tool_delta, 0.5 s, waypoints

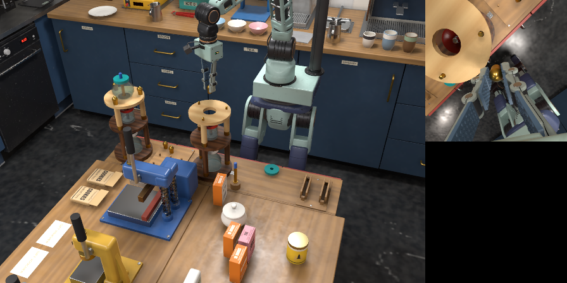R -37 839 1470, -1 100 0, -64 0 77, 20. Base. Camera 1172, -2 60 80, 100 3 0

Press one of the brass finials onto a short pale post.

R506396499500499500481 B500500500
